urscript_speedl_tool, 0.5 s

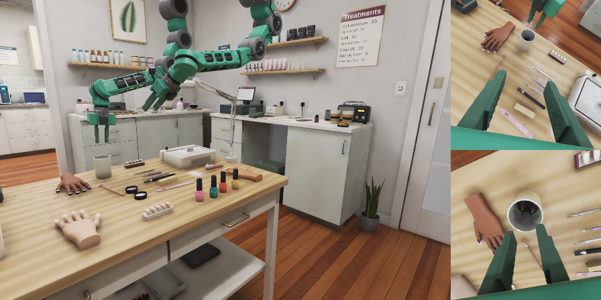R -575 248 1129, -6 100 -7, 75 9 65, 29. L -303 75 1005, -66 69 28, 39 0 92, 56. Base. Camera 1174, 0 24 97, 100 -1 0

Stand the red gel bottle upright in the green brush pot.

speedl(in_tool([0.003, 0.033, -0.055, 0.43, -0.05, 0.00]), a=5) # right
rq_move(184) # right
speedl(in_tool([0.000, 0.000, 0.000, 0.00, 0.00, 0.00]), a=5) # left
rq_move(118) # left
set_base([0.000, 0.000, 0.000])
